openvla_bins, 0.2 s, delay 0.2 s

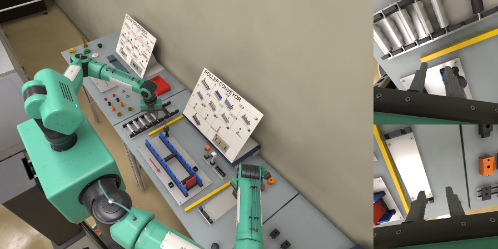R 223 312 1087, 1 65 76, 53 64 -55, 36. L -187 -41 1461, 1 64 77, 100 -5 3, 31. Base. Camera 1217, -1 -64 -77

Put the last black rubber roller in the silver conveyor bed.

128 128 128 128 128 128 83 144 105 159 128 103 98 71 128 128 128
